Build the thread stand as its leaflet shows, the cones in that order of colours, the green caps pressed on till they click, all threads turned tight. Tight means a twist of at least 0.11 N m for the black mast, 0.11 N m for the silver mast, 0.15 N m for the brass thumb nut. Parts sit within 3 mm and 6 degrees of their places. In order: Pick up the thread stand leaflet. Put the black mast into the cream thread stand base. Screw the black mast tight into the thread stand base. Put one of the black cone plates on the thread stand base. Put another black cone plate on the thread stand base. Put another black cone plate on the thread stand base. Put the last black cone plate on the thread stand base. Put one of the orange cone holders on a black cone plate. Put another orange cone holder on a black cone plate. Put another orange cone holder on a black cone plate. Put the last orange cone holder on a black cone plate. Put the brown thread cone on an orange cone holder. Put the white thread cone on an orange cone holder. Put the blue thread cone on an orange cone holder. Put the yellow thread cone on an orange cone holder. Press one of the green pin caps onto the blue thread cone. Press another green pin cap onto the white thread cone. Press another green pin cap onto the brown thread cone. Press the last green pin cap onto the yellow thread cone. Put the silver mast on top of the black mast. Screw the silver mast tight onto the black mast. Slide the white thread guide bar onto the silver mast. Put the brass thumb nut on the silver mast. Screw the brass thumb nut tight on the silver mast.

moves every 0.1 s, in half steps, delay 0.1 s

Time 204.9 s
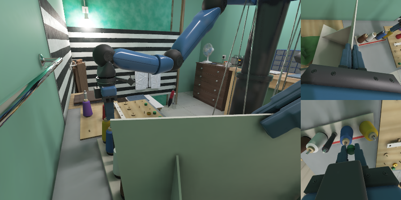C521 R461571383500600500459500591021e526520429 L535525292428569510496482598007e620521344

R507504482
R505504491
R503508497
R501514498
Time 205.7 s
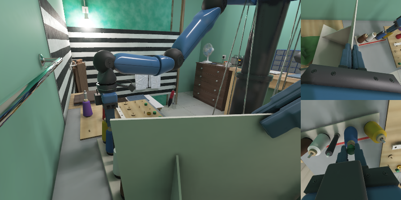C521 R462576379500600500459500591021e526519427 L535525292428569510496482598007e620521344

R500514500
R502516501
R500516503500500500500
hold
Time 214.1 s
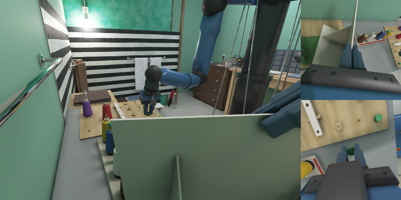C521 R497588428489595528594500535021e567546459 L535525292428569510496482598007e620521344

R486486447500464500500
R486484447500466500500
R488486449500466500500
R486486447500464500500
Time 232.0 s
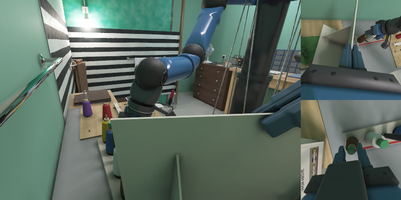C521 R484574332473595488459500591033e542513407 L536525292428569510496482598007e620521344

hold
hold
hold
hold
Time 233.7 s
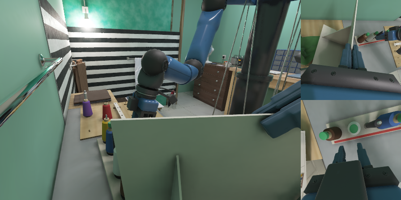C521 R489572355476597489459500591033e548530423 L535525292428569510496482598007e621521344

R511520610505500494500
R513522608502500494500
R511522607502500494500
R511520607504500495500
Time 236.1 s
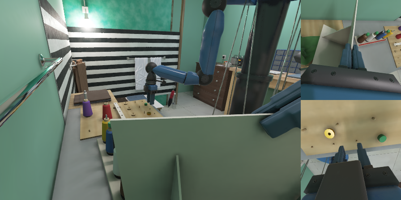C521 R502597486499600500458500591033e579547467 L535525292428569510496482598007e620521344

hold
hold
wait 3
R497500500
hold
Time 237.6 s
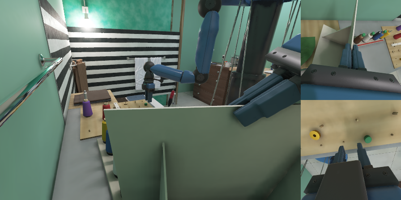C521 R497597498499600501458499591033e575547476 L530526302428568510497481598007e616521352

B489474497
B494484498
hold
hold
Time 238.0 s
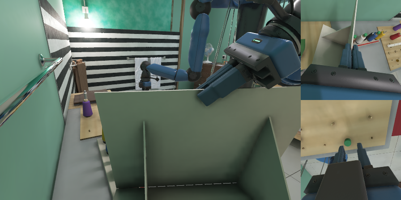C521 R492598511500600500459500591033e570547488 L523525315428569510497483598007e609521364

hold
hold
hold
hold
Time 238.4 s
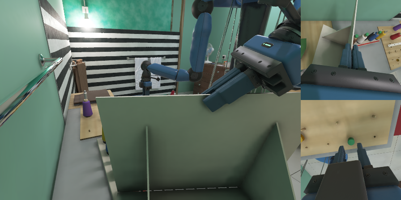C521 R493597508499600501459499591033e570547487 L524526312428568511497481598007e610521363

hold
hold
hold
hold
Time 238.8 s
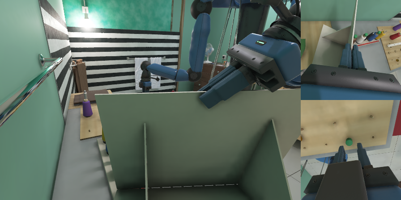C521 R493597509499600500459499591033e570547488 L524525313428569511497482598007e609521364

R502524497
R502550494
R501554496500498500500
R500544500
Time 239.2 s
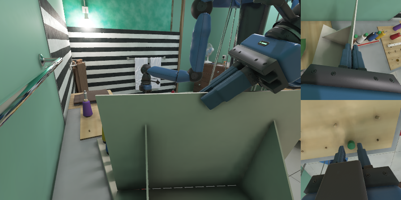C521 R493604508500600500459499591033e571547487 L524525313428569511497482598007e610521364

R503524500
hold
R500498500
hold
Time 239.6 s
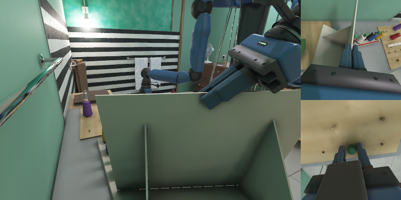C521 R493609508500600501458499591033e571547487 L524526313428569511497482598007e610521364

hold
hold
R500500503
hold
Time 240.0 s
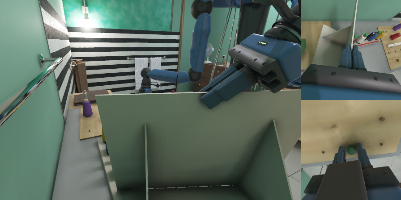C521 R493609508499600501458499591033e571547487 L524525313428569511497482598007e610521364

hold
R502498501500500500467
hold
hold
hold
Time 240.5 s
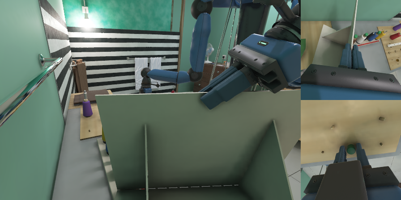C521 R493609508499600501458499591022e571547487 L524525313428569511497482598007e610521364

hold
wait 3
R500476500
R498454496
R489454469
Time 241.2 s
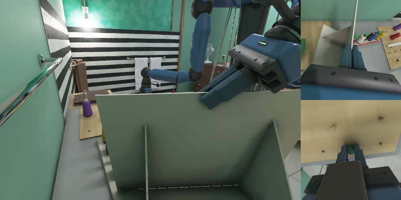C521 R493607508499600501458499591021e571547487 L524525313428569511497482598007e610521364

R477462436
R467468418
R465472412
R465476409
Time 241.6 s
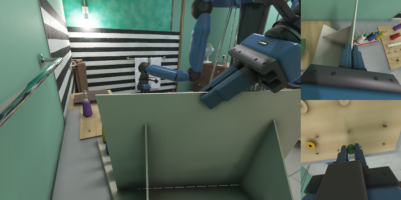C521 R489598496499600501458499591021e568547488 L524525313428569511497482598007e610521364

R465474409
R466474410
R465474409
R466474407
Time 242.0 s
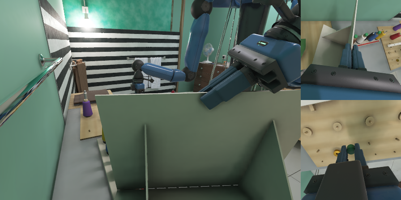C521 R481592476499600501458499591021e559546486 L524525313428569511497482598007e610521364

R466472407
R465472409
R465474409
R466474410
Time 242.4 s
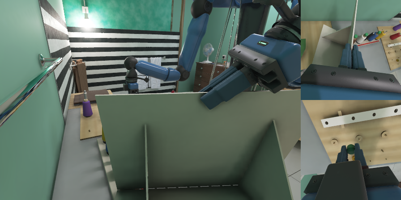C521 R473586455500600501458499591021e547544480 L524525313428569511497482598007e610521364

R465472412
R465472409
R465472409
R466472410
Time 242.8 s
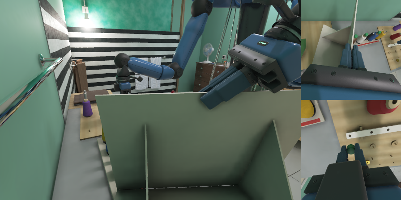C521 R465580434500600501458499591021e535538470 L524525313428569511497482598007e610521364

R468472411
R469474417
R471476424
R475478435
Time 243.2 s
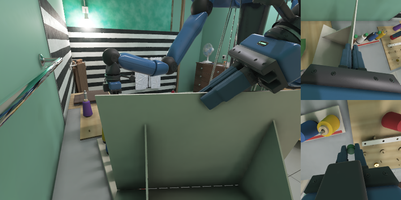C521 R458575414500600501458499591021e524529457 L524526313428569511497482598007e610521364

R481482450
R486488466
R491492475
R497494488
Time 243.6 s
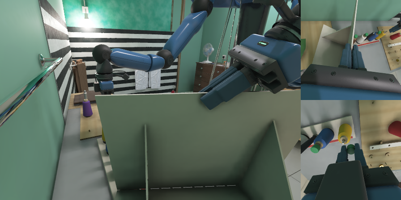C521 R453571402500600501458499591021e517520449 L524526313428569511497482598007e610521364

hold
hold
R499498502
hold
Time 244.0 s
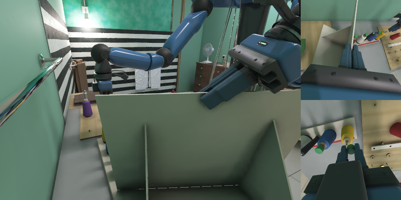C521 R453570401499600501458499591021e517519448 L524526313428569511497482598007e610521364

hold
hold
R502502491
R504504482
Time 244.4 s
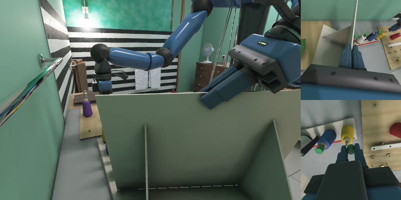C521 R453571400500600501458499591021e517519448 L524526313428569511497482598007e610521364

R504504485
R503506492
R502510497
R500516500
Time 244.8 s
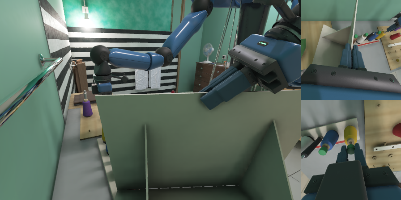C521 R453572397500600501458499591021e516517446 L524526313428569511497482598007e610521364

R500518500
R502518501
R502516501
R502516501
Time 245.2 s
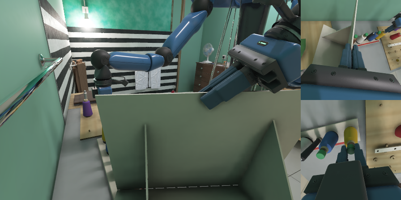C521 R453576397500600501458499591021e516517446 L524525313428569511497482598007e610521364

R502516501
R500518503
hold
hold
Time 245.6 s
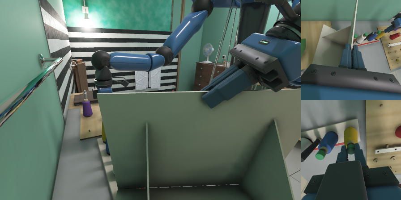C521 R453577397499600500458499591021e516517446 L524525313428568511497482598007e610521364

R500504500
R500494500500500500500
R502492501
hold
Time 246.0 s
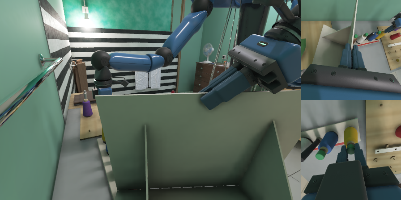C521 R453577397500600500458500591021e517518447 L523526313428569511497482598007e610521364

hold
R500490500500500500512
hold
hold
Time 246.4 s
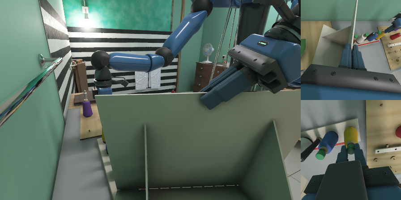C521 R453577397500600500458500591021e517518447 L524526313428569511497482598007e610521364

hold
hold
hold
hold
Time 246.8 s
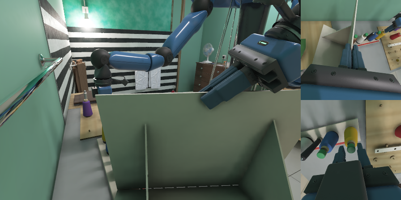C521 R453575397499600500458500591033e516517446 L524525313428569511497482598007e610521364

hold
hold
hold
hold
hold
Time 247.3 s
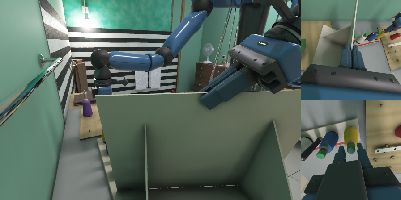C521 R453576397500600500458500591033e516518447 L524526313428569511497482598007e610521364

R489480524499500504500
R475460549495500509500
R460460570496500512500
R455470584494500513500
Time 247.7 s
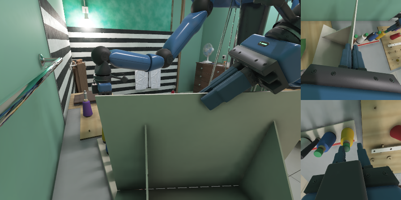C521 R450571402496600498458500591033e517520450 L524526313428569511497482598007e610521364

R451474589493500515500
R451476589493500515500
R449478587493500515500
R449480587493500515500
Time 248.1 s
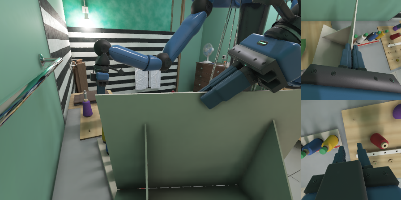C521 R439565421485599493458500591033e517526461 L524525313428569511497482598007e610521364

R451486589495500516500
R451492589495500516500
R451498589493502515500
R450502590493500515500
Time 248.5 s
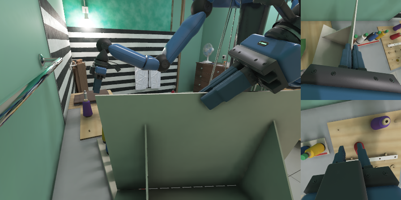C521 R428562441474596488458499591033e517528471 L524526313428569511497482598007e610521364

R450510590493500515500
R451516589493500515500
R452520587495500516500
R453522585494500518500
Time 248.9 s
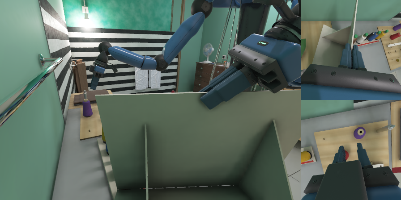C521 R416564461463591483458500591033e515529481 L524525313428569511497482598007e610521364

R454522581493500515500
R458518573494500513500
R465514564496502512500
R473514550495502509500
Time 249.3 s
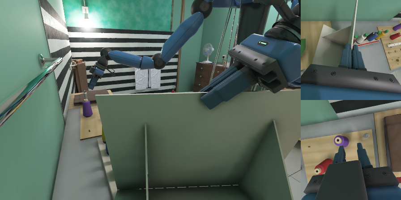C521 R406569479453586479458499591033e513527489 L524525313428569511497482598007e610521364

R480508535497500508500
R487504523
R496502512
R499500504
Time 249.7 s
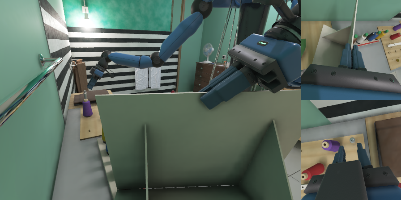C521 R401572487449583477458500591033e511525493 L524525313428569511497482598007e610521364

R502498501499500502500
hold
hold
hold
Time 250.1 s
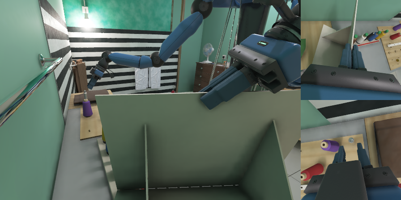C521 R401572488448582477458500591033e511526494 L524526313428569511497482598007e610521364

R500500500
R494510498
R481530495
R473540492
R476538491
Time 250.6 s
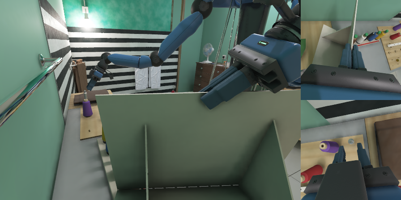C521 R399575487448582476458500591033e509524494 L524525313428569511497482598007e610521364

R479532491
R479530491
R487522494
R496508499
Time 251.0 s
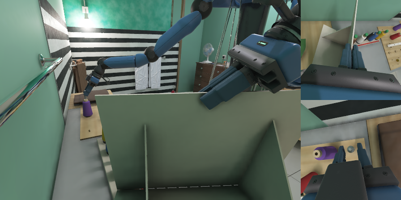C521 R393583485448582476458500591033e502516493 L524525313428569511497482598007e610521364

hold
hold
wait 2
R500500500500500500467
hold
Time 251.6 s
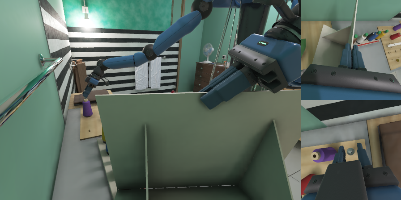C521 R393584485448582476458500591033e500515493 L524525313428569511497482598007e610521364

hold
R502498501
hold
hold
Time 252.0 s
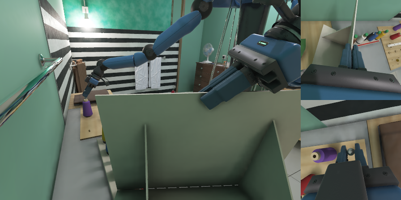C521 R393585485448582477458500591018e500515493 L524525313428569511497482598007e610521364

hold
hold
R502474501
R506450499
R522438492
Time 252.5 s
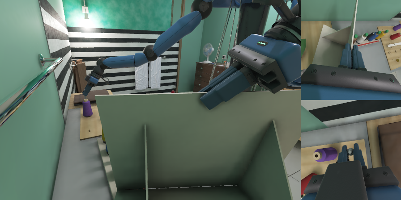C521 R393581485448582477458500591017e501516493 L524526313428569511497482598007e610521364

R540434481
R552438457
R556448435
R556458422
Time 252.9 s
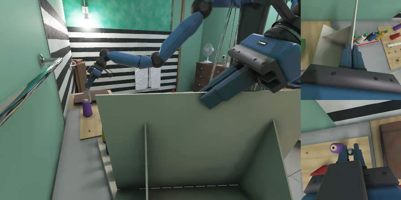C521 R402567478448582477459499591017e511526490 L524525313428569511497482598007e610521364

R554462418
R553464417
R554464415
R554462415
